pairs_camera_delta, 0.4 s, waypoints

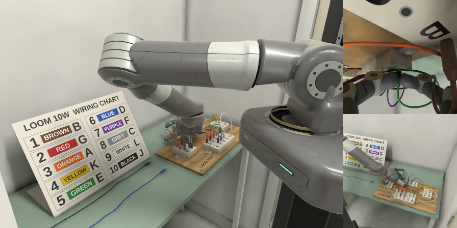R 73 84 1134, 0 32 95, -100 -2 0, 1, tips 0 -14 159, 30 95 176, 0 10 161, -30 95 176. Base. Camera 562, 1 -92 -38

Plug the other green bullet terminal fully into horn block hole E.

position x=+0 y=+5 z=+4 rotation rx=+0.1 ry=-0.2 rz=+0.0 grip=-1 thumb thumb_x=+0 thumb_y=+25 thumb_z=-19 index index_x=+0 index_y=+0 index_z=+0 middle middle_x=+0 middle_y=-37 middle_z=-31 ring ring_x=+0 ring_y=+1 ring_z=+0 | base forward=+0 left=+0 turn_left=+0.0
